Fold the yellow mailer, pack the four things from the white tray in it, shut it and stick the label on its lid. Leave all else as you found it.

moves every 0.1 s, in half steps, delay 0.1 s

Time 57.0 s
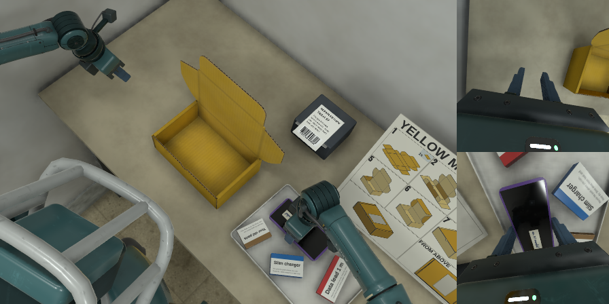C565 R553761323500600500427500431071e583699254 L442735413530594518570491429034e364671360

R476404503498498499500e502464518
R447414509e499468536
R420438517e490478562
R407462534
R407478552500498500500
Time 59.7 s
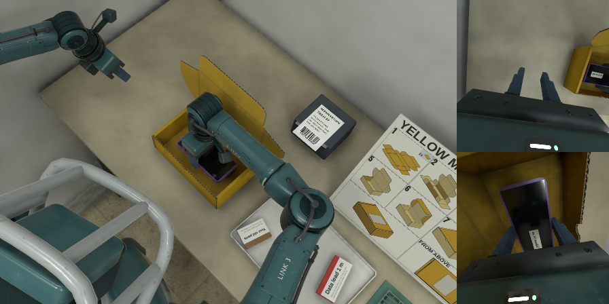C565 R496762369500600500430500429071e543703311 L442735413530594518570491429034e364671360

R500524500
R500514500500500500514
R500506500500500500509
hold
hold
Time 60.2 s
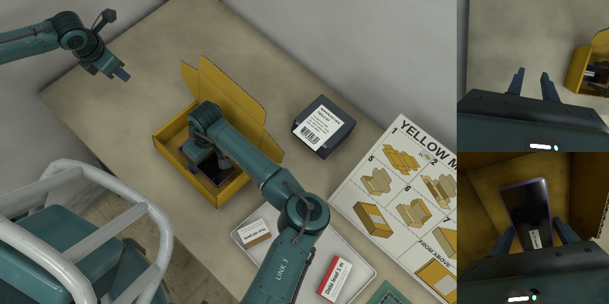C565 R496767369500600500430500429080e543704311 L442735412530594518570491429034e364671360

R500500500
R500486500
R500468500
R500446500
R501432498
R502424501
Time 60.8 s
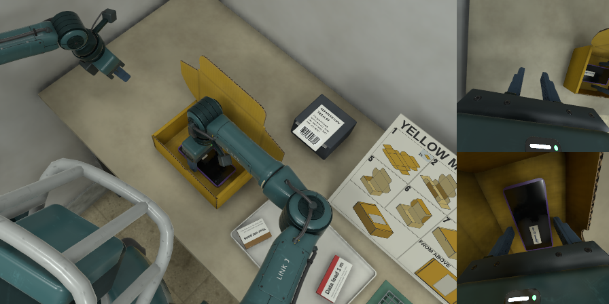C565 R495759369500600500430500429080e544699311 L442735412530594518570491429034e364671360

R505424496498498499487
R523420477498486499500
R548422453500472500500
R571450430500456500500
R586484416499442502500
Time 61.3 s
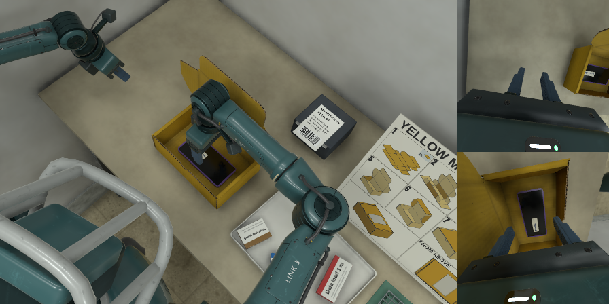C565 R502739363500600501440501420079e555690305 L442735413530594518570491429034e364671360

R592504408497434500500
R593510407497434500500
R592510408498434499500
R592510408498434499500
R592510408497432500500
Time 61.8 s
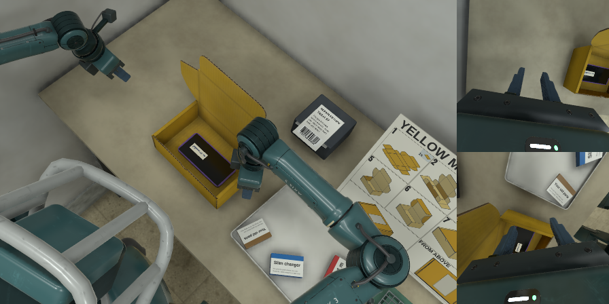C565 R526739339501600501493501400067e576691280 L442735412530594518570491429034e364671360

R592512408497432500500
R594512409499432502500
R594510409499434502500
R592508408497434500500
R589510409498434499500
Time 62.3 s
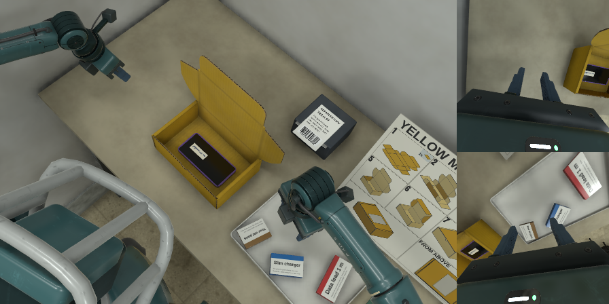C565 R550742316500600500550500414067e584691246 L442735412530594518570491429034e364671360

R591512410500434500500
R587518415500438500500
R566526434500458500500
R542534458498480499500
R521524481
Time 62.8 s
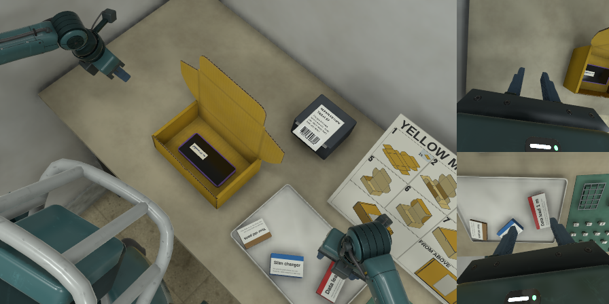C565 R570746295500600501585501447067e580688220 L442735412530594518570491429034e364671360

hold
hold
hold
R499526502500500500492
R500552500
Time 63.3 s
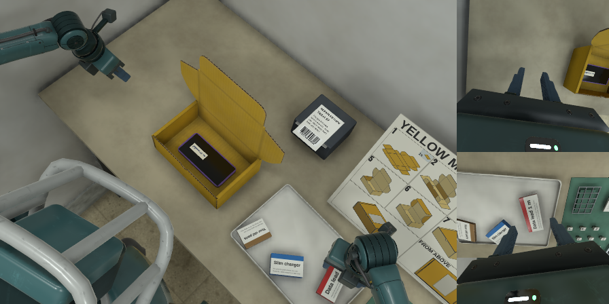C565 R572749294501600500585500448067e580688219 L442735412530594518570491429034e364671360

R500564500499500502500
R500560500
R500550500
R500536500
R500522500
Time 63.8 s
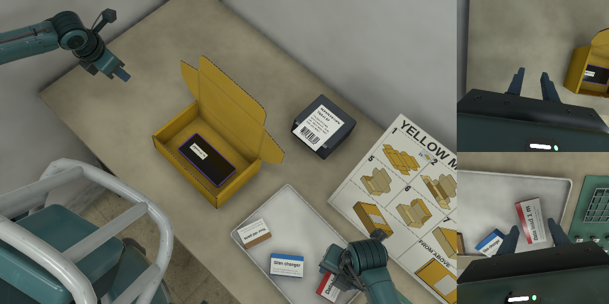C565 R572764294500600499585500448059e581691222 L442735412530594518570491429034e364671360

R500514500
hold
hold
hold
R500500500500502500474
hold
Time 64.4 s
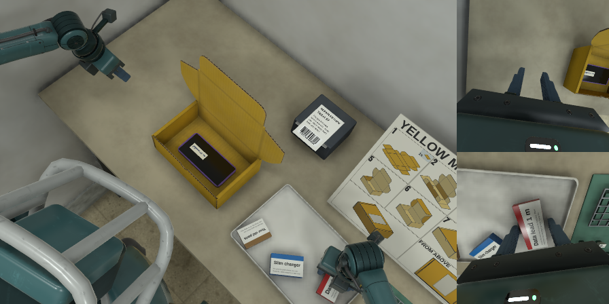C565 R572766294500600500585500448059e581692222 L442735412530594518570491429034e364671360

R500500500
hold
hold
hold
R500498500
R500496500
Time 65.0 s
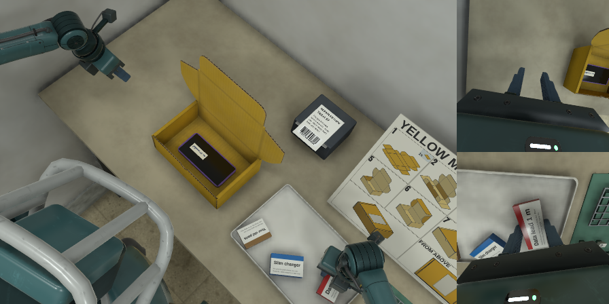C565 R572766294500600499585500447043e581692222 L442735412530594518570491429034e364671360

R500482500
R499460502
R491436509
R481414521
R461418541500504500500e513490541
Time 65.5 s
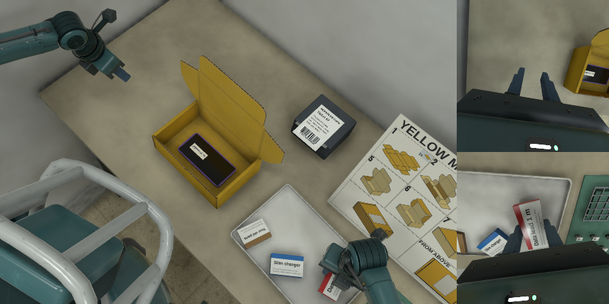C565 R571756295500600500585500447043e581690222 L442735412530594518570491429034e364671360

R439442562500506500500e518498574
R424470576500508500500e518504603
R418486581500508500500
R418492584500508500500
R418496584500508500500
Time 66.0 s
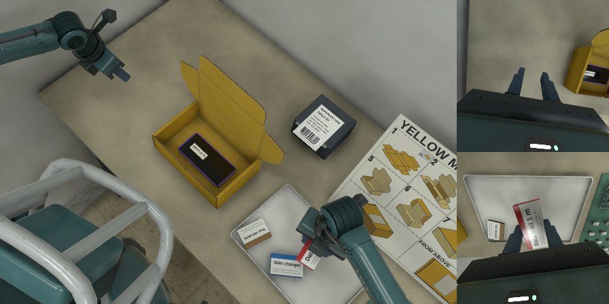C565 R553745313500600500581500442043e584691247 L442735412530594518570491429034e364671360

R418496584500508500500
R417494586502508501500
R417494583502508501500
R417496583501508498500
R417496583501508498500
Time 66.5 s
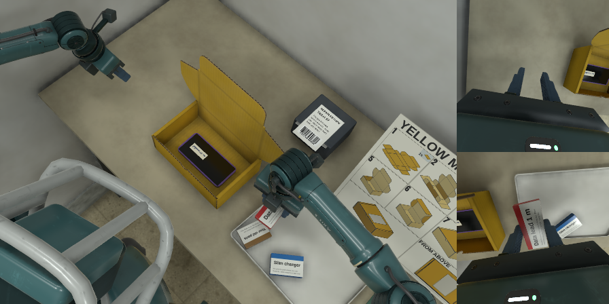C565 R534744332500600499577500437043e579693272 L442735412530594518570491429034e364671360

R417496586502508501500
R418494584502508501500
R418494584502508501500
R418494584503506500500
R417496586503504500500
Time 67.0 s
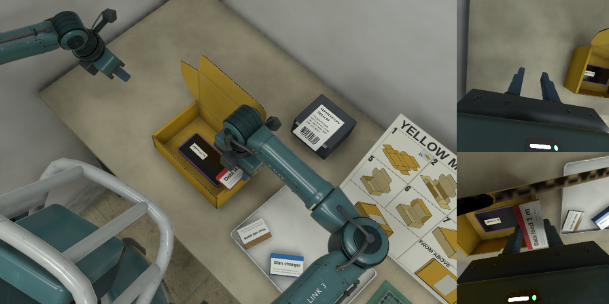C565 R512742354500600499572500431043e562693299 L442735412530594518570491429034e364671360

R418498584
R418502584
R429510572502500501500
R450524553
R472526532
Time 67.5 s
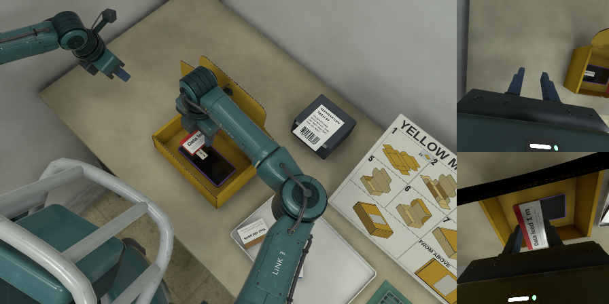C565 R491743375500600499571499429043e537692316 L442735413530594518570491429034e364671360

hold
hold
hold
hold
hold
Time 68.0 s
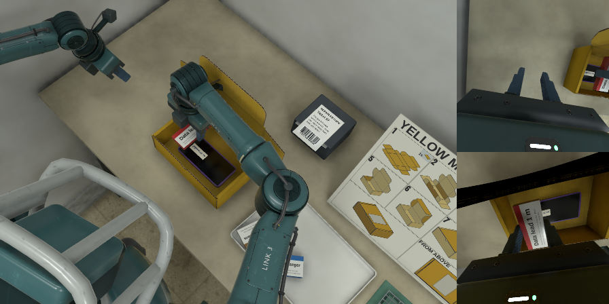C565 R487746379500600500571500430043e531693318 L442735412530594518570491429034e364671360

R500528503498502499500
R502554504
R500568503
R499564502
R500552500
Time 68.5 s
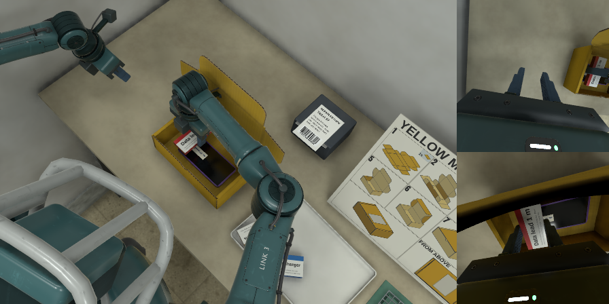C565 R488757380500600499570499429043e530697318 L442735413530594518570491429034e364671360

R500538500
R500524500
R500514500500500500515
R500506500500500500510
hold
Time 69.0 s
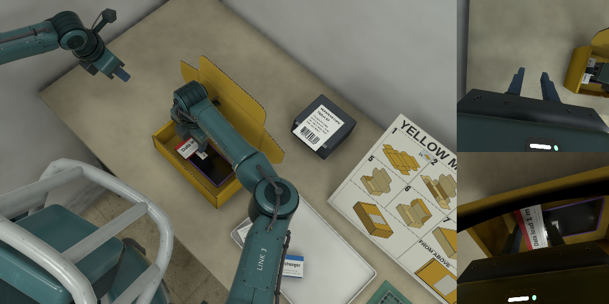C565 R488764380500600500570500429052e528702317 L442735412530594518570491429034e364671360

hold
R500498500
R501480498
R500454500
R502422501
R503402495500502500517
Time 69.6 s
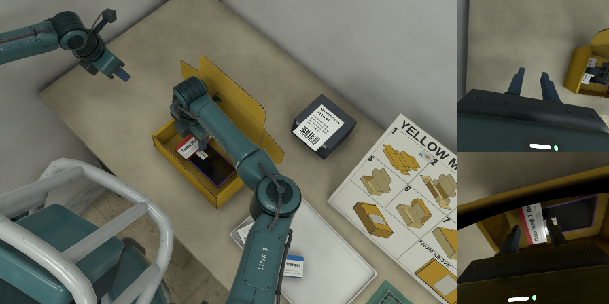C565 R488758380500600500570499429053e529700318 L442735412530594518570491429034e364671360

R521400471500508500500
R540414443500516500500
R563450417500526500500
R573484400499532502500
R580506390497536500500
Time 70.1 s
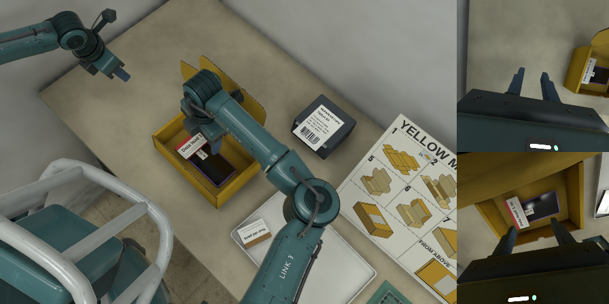C565 R499738364500600501558501418070e550690309 L442735412530594518570491429034e364671360

R580512390497536500500
R579512389497536500500
R579512389497536500500
R579512389498538499500
R579512389498538499500
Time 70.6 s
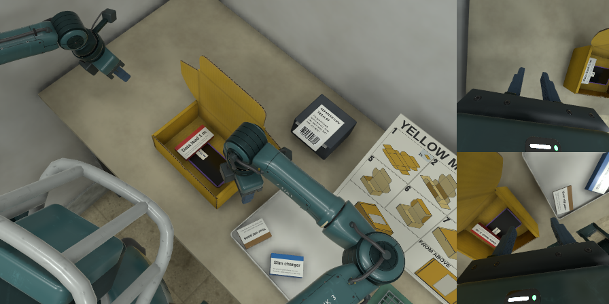C565 R517740339500600500532500405070e569693290 L442735412530594518570491429034e364671360

R579512389497536500500
R579512389497536500500
R579516392497536500500
R574520396497534500500
R558530418500524500500
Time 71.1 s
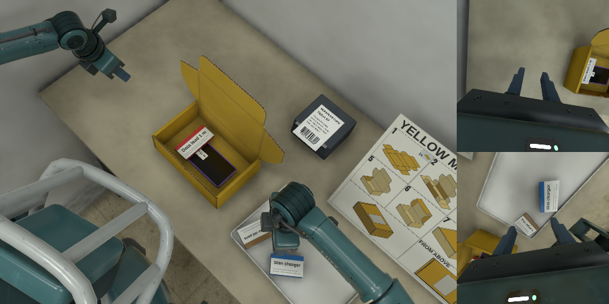C565 R540744308499600500497500400070e584693248 L442735412530594518570491429034e364671360

R537534448500512500500
R517524476
R506510492
hold
hold
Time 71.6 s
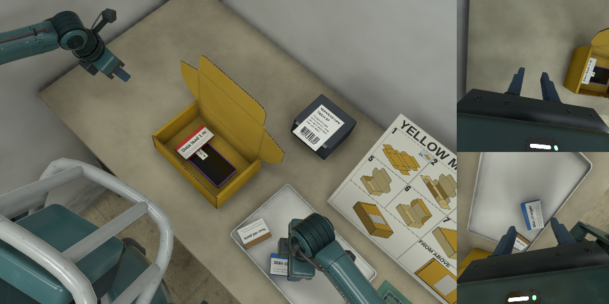C565 R545749301499600500492500400070e584693237 L442735412530594518570491429034e364671360

R497526500498504499492
R497550500498506499500
R497564500500504500500
R498560499
R498550499
